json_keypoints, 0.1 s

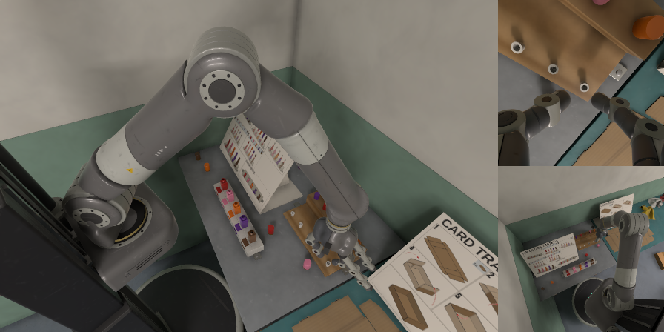R 449 -383 67, 1 -5 -100, 20 -98 5, 25, tips 0 -25 176, 30 117 164, 0 23 178, -30 122 159. Base. Camera 47 -483 831, 47 51 -72, 71 -70 -3
{"arm": {"points": [448.5, -376.4, 187.3, 445.1, -360.7, 66.3, 453.9, -404.6, 68.7], "thumb": [0.0, -25.2, 175.7], "index": [30.3, 116.9, 163.7], "middle": [0.0, 23.0, 178.3], "ring": [-30.3, 122.0, 159.4]}, "base": [0.0, 0.0, 0.000]}

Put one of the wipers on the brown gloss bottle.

{"arm": {"points": [451.1, -381.4, 182.3, 448.8, -367.0, 61.1, 456.9, -410.8, 63.9], "thumb": [0.0, -25.0, 176.3], "index": [30.3, 121.7, 159.2], "middle": [0.0, 22.7, 178.4], "ring": [-30.3, 125.5, 156.0]}, "base": [0.2, 0.0, 0.000]}
